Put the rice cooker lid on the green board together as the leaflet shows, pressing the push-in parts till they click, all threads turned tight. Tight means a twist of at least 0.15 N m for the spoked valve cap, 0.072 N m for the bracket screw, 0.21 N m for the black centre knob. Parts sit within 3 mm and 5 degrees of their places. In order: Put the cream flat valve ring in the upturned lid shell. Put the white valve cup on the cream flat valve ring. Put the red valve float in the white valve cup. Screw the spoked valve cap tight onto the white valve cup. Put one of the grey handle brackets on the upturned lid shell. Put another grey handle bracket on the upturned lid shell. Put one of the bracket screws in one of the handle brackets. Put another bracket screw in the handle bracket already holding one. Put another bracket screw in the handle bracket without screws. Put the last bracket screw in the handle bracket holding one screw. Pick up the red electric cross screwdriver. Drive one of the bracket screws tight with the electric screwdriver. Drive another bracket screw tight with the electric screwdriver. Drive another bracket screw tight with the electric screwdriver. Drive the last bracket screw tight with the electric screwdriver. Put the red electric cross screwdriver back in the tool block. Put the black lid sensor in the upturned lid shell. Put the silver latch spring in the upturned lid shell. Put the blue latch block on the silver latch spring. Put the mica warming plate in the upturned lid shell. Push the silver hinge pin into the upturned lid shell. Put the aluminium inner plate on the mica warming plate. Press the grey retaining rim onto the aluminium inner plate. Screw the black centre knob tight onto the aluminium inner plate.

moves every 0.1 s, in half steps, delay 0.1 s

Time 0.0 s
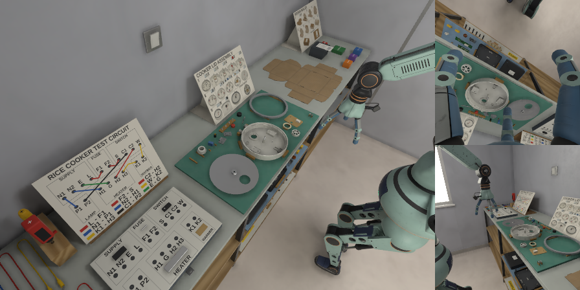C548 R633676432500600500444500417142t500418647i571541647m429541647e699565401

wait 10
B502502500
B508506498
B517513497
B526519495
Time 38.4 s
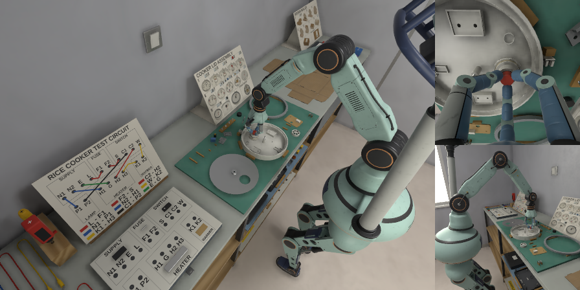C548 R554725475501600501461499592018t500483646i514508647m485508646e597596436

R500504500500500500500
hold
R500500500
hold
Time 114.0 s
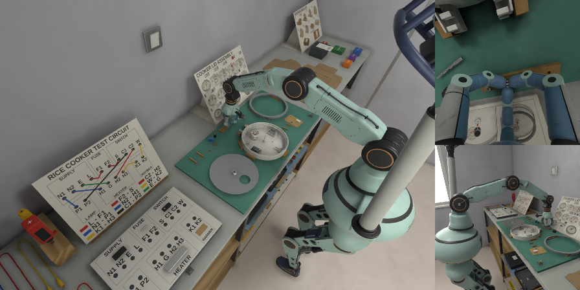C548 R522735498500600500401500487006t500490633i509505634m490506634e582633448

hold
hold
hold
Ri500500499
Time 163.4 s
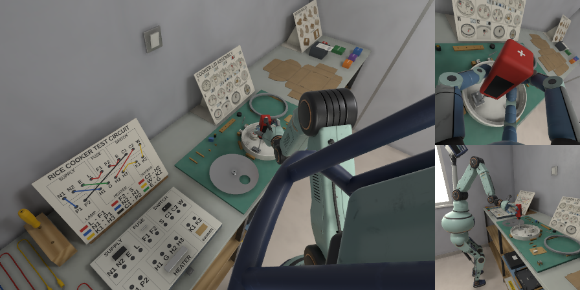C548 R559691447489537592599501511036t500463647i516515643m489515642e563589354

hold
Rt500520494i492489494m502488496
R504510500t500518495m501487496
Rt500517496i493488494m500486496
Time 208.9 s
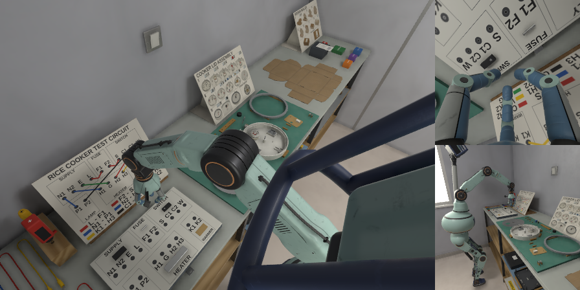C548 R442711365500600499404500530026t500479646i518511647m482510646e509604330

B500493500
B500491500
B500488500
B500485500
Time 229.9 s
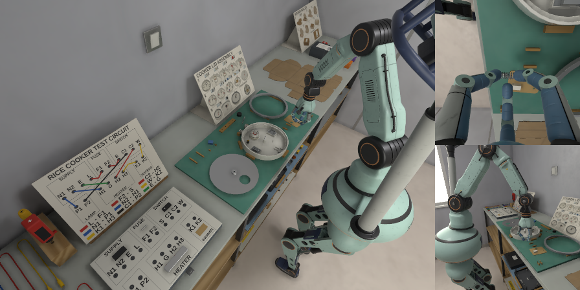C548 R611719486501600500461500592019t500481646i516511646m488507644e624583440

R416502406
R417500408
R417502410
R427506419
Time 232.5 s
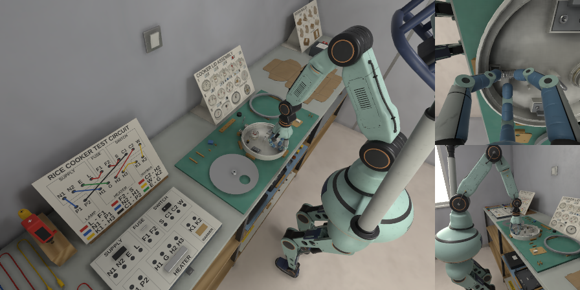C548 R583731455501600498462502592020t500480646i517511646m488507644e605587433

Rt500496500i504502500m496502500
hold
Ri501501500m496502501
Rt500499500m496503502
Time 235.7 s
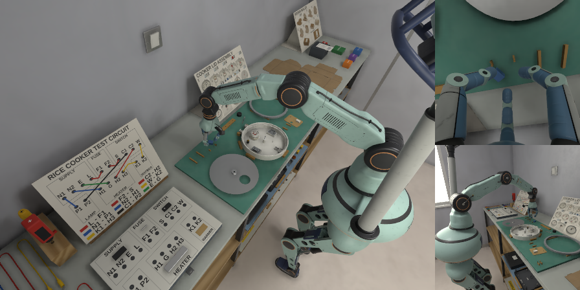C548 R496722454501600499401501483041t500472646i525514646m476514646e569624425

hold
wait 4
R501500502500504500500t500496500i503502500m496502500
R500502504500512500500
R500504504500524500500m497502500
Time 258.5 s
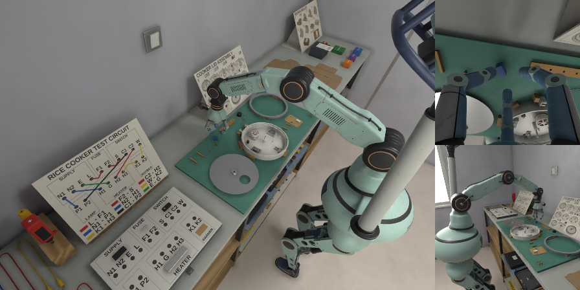C548 R504722471501600500588499548041t500472646i525515646m475514646e573624433

R500500500500508500500
hold
hold
hold
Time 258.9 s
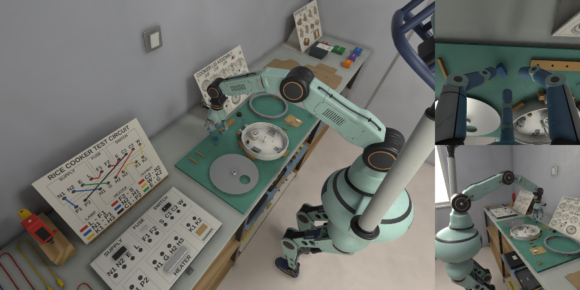C548 R504722471501600500590499543041t500472646i525515646m475514646e573624433

R501510502500502500500
R499520503498504501500
R499528503
R501532502
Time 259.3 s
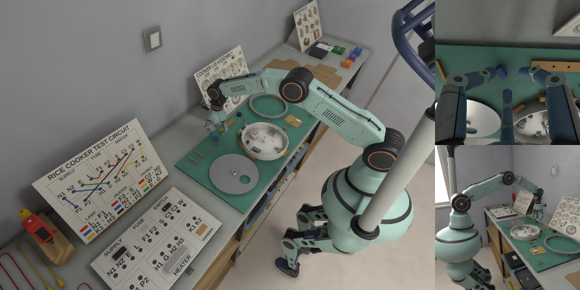C548 R504725472500600499591500541041t500472646i525515646m475514646e573627434

R500530500
R500524500
R500514500
hold
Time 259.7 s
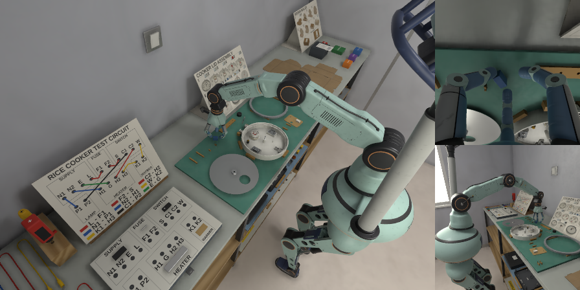C548 R504731472500600499591500541041t500472646i525515646m475514646e572630435

hold
Rt500506500i496497500m505498500
Rt500501500i499499500m501500500
Rt500504498i494497498m505497498
Rt500505500i496498500m504498500
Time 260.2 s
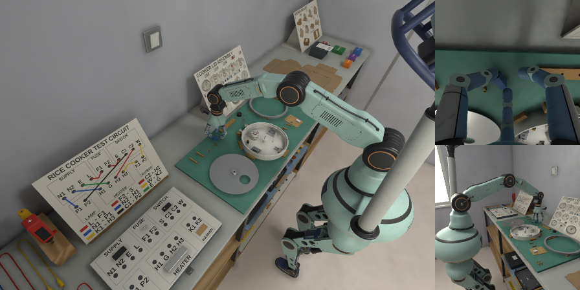C548 R504731472500600499591500541036t500475646i523513646m477513646e572629434

Rt500504501m503498501
hold
Rt500497500i497498500m498501500
Rt500502499i499499500m502498499
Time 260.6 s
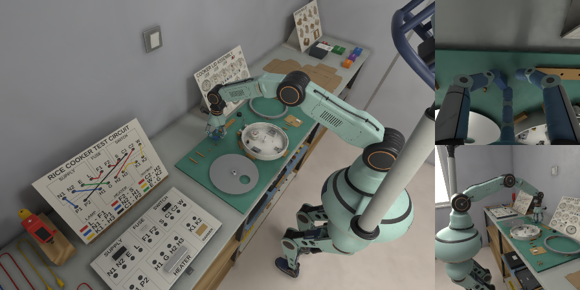C548 R504731472500600499591500541030t500478647i519511646m480512647e572629434

Rt500506498i495497498m506496497
hold
hold
Rm505495498
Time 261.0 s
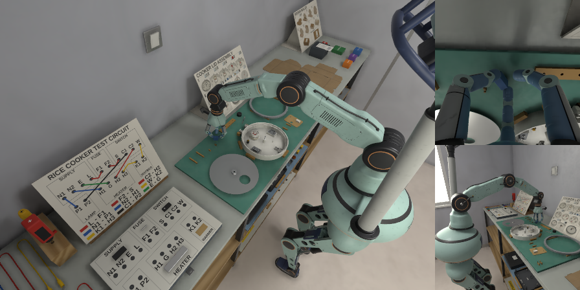C548 R504731472500600499591500541024t500480646i514508645m481513646e572629434

hold
hold
R500486500
R500470500
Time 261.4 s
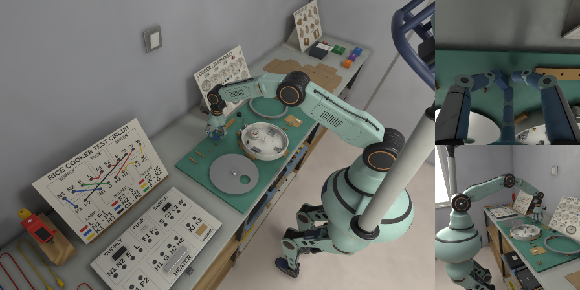C548 R504731472500600499591500541024t500479646i514508644m482513646e572629434

R508448498500498500500
R522436495500494500500
R553446489500482500500m503494498
R584474479500468500500
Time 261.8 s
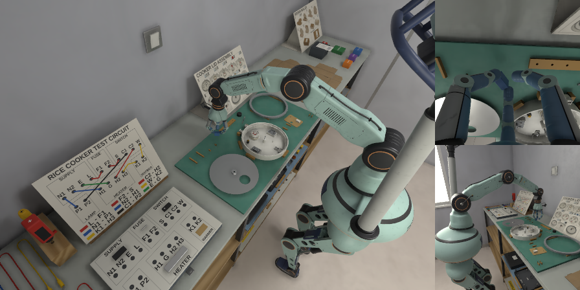C548 R510718471500600500588500547024t500479646i514508644m482513646e577616433

R604490475500460500500
R616498472499456498500
R622500471499456498500
R622500471499456498500
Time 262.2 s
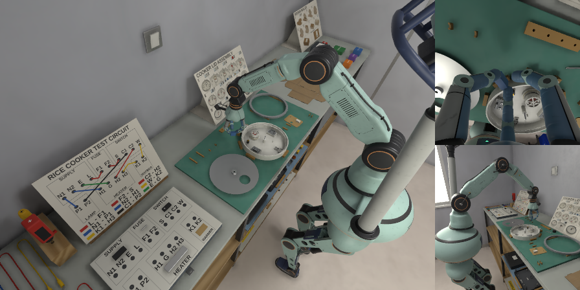C548 R531717465499600500571501570024t500479647i514508644m481512646e590597429

R624500470499454498500
R622500471499454498500
R622500471499454498500
R620502472499456498500
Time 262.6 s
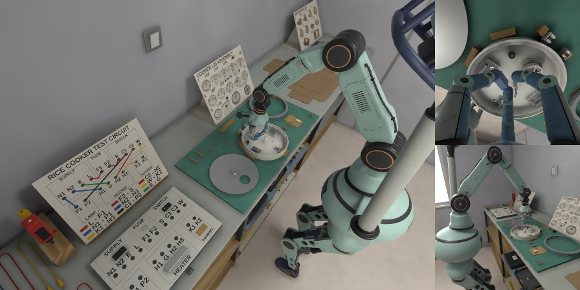C548 R562717458499600500539501592024t500479647i514508644m481512646e603584426

R606504475499462498500
R590508478499466498500
R564526485499476498500
R537544492499486498500
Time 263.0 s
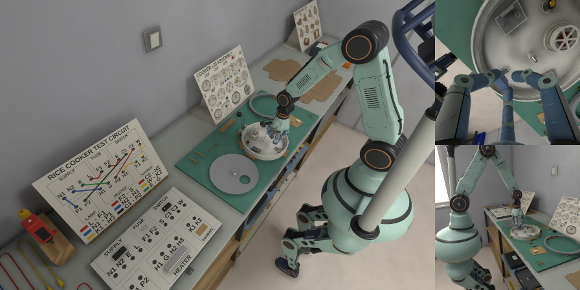C548 R581720454499600499515501599024t500479647i514508644m481512646e611580425

R517544498
R504532500501498497500
R502518499
hold
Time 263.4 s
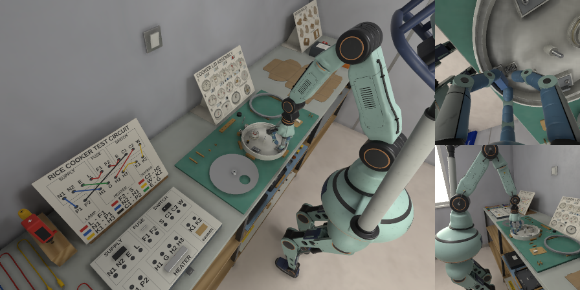C548 R584727453500600499512501599024t500479647i514508644m481512646e607584429

hold
hold
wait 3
R496502500498502496500
R492504497497504495500
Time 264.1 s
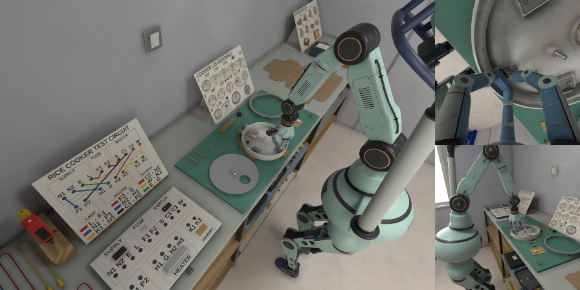C548 R584727453501600499512501599024t500479647i514508644m481512646e607584429

R494506496496506493500
R496506497496506493500
R500504500
R501504502
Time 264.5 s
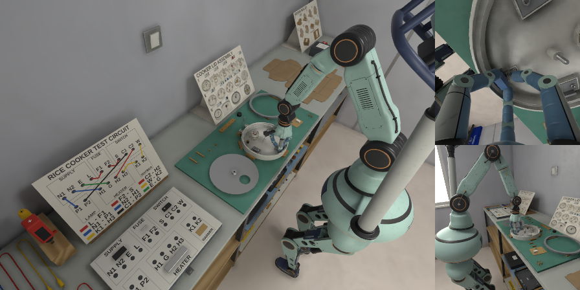C548 R583728453505600497516502599024t500479647i514508644m481512646e605586430

R503504501
R502504499
R502506499
R500506500
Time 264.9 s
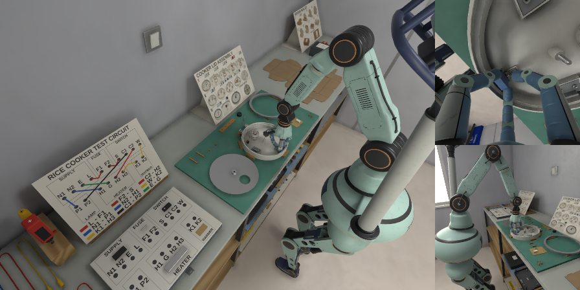C548 R583729453505600497516502599024t500479646i514508644m481512646e604586431

R500506500
hold
hold
hold
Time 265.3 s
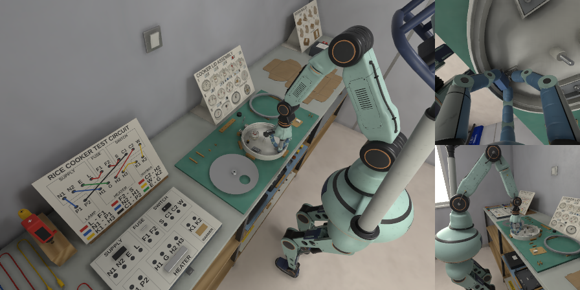C548 R583729453506600497516502599024t500479646i514508644m481512646e604587431

R498498501
R498492501
R500490500
R500488500
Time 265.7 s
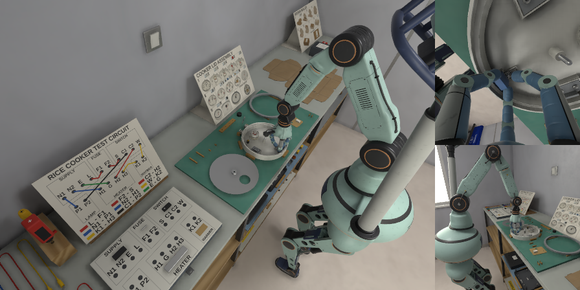C548 R583728453505600497516502599024t500479647i514508644m481512646e605586430

R500492500
hold
hold
hold
hold
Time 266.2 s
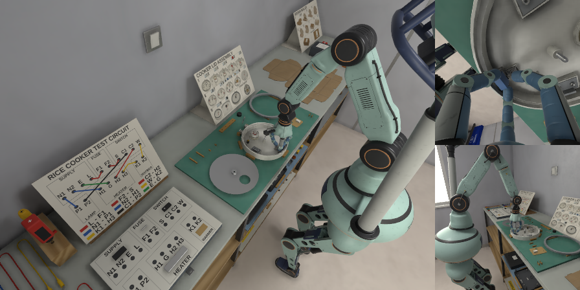C548 R583727453505600497516502599024t500479647i514508644m481512646e605585429

hold
R498502501498500496500
R498504501496500493500
R496506502495500489500
R496506500492500488500
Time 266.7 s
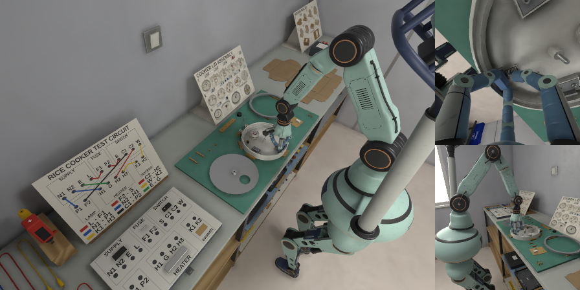C548 R583728453511599493516505599024t500479647i514508644m481512646e604587431

R496506500493498490500
R498504501
R503504501499500498500
R504504500
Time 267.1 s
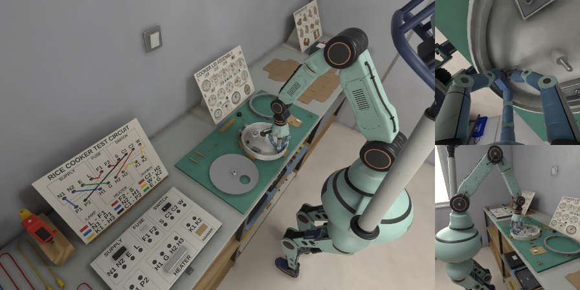C548 R583729453515598491516507598024t500479647i514508644m481512646e602589432

R503504501
R503504501
R500504500
R500504500
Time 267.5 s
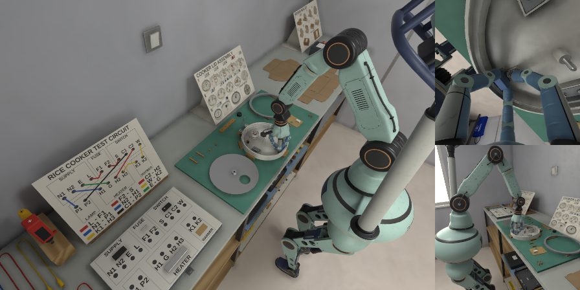C548 R583730453515598491516507598023t500479647i513508644m481512646e601589432

Rt500505498i501501500m503494499
hold
R500502500
hold
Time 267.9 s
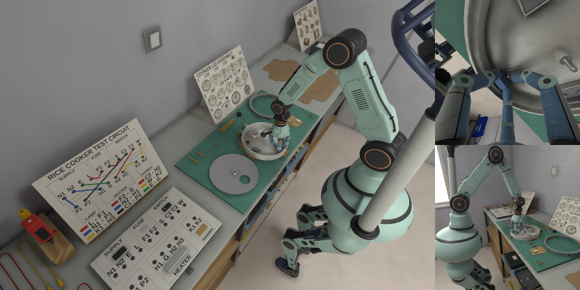C548 R583730453515598491516507598023t500479646i513508643m480512647e601590433

Rt500504498m503495498
Rt500501499i501500500m501498499
Rt500499500i501501500m499501500
Rt500497500i503502500m497502500
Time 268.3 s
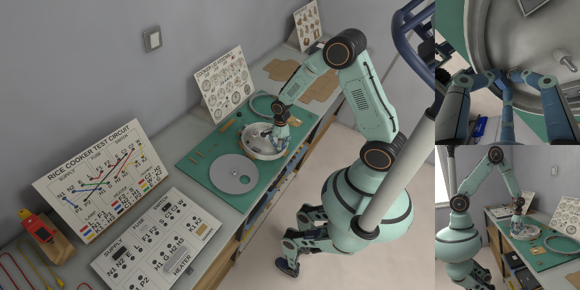C548 R583730453515598491516507598025t500478646i513508643m479513647e601590433

Rt500496500i505503501m496502500
hold
Rm499500500
Rt500499500
Ri504502501
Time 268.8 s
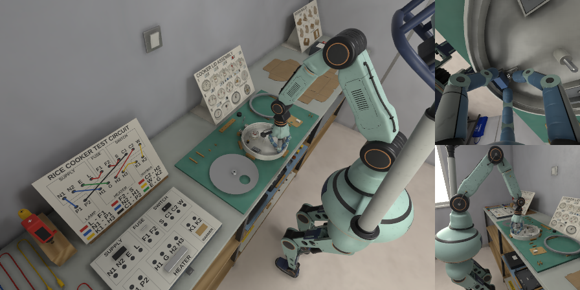C548 R583730453515598491516507598032t500474646i516510643m477514647e601590433

R498502501i504502502
hold
R498502501i504502502
R497502504
Ri505503502
Ri505503503
hold
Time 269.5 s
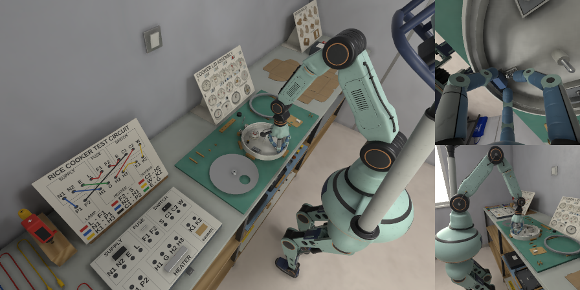C548 R583730453515599491516506598032t500474646i517510643m477514647e601590433

R500502500i506503503
hold
Ri506504503
hold
Ri506504503
hold
Ri507504503
hold
R500496500i507504504
R500484500
R504464507
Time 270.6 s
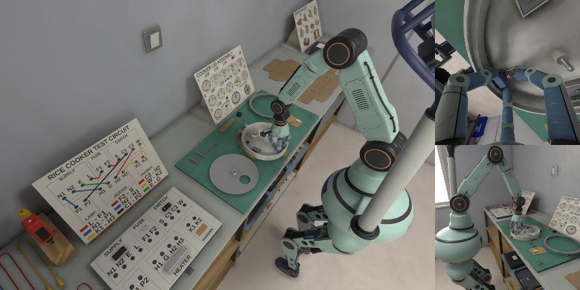C548 R583727454515598491516506599037t500474646i523513647m477514647e602589432

R511442517501500502500t500499500i499500500
R527444540504502503500t500502500i497498499m503498499
R551466573505504504500t500504499i494496498m506496498
R565486595503504505500t500501500i498498499m503498499
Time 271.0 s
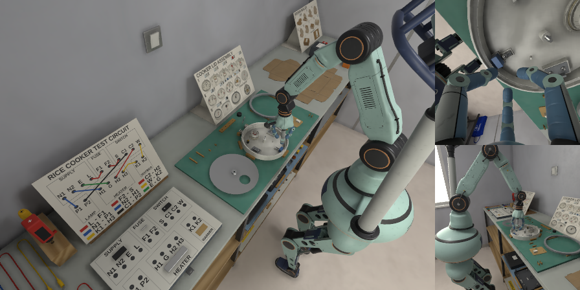C548 R589718463512599493517505598032t500476646i520512646m479512646e611583431

R567496600504504507500t500503499i495497498m505497498
R569500599505504506500t500499501i502501501m498501501
R569500599505504506500
R570500601505504506500
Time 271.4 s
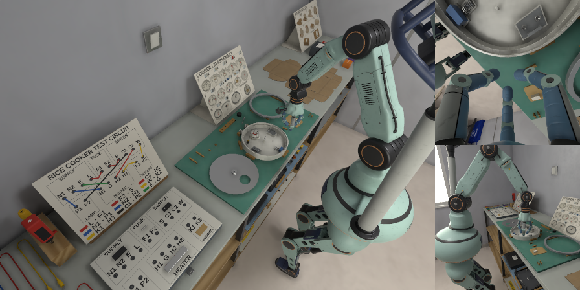C548 R604717485506600495520504598030t500476646i519511646m480511646e620585440

R568502602508504507500
R563508591507504505500
R552520574505504504500
R536528551504502503500
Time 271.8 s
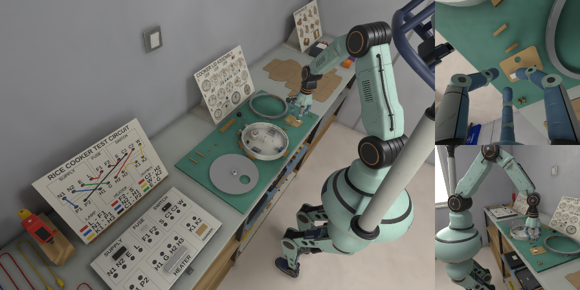C548 R618720507501600498523501597032t500476647i521512646m479512646e627591451

R517530525503502501500
R504522507
hold
R500502500
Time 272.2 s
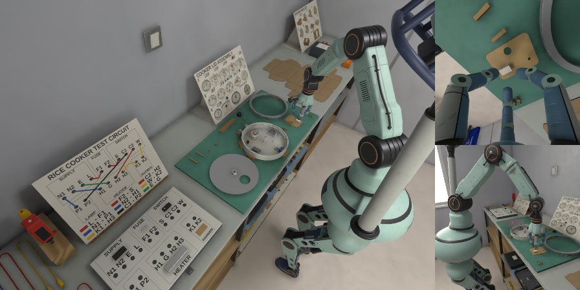C548 R619724508501600499524501597032t500476647i521512646m479512646e628594454

hold
hold
R499510498
R499520498501498502500
R499528498
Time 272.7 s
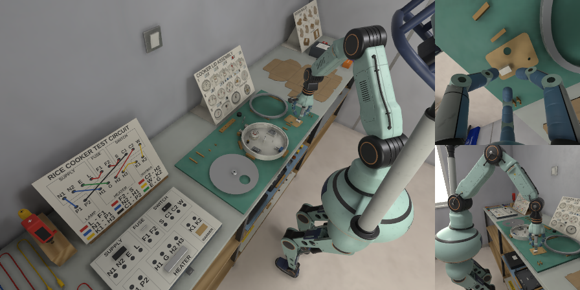C548 R619726508500600499524501597032t500476647i521512646m479512646e628595455

R501532497
R500530500
R500522500
R500512500
